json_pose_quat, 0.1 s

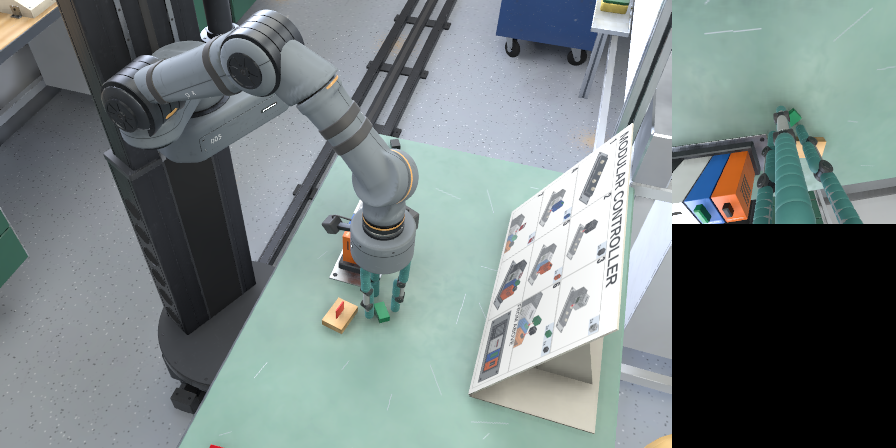R 557 -5 23, 0 0 -100, 87 -49 0, 39. Camera 981 -504 934, -49 47 -74, 71 71 -3
{"arm": {"position": [0.557, -0.005, 0.023], "rotation": [0.000, -0.863, -0.506, 0.001], "gripper": 0.039}}

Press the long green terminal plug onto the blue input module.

{"arm": {"position": [0.557, -0.005, 0.019], "rotation": [0.000, -0.863, -0.506, 0.000], "gripper": 0.000}}
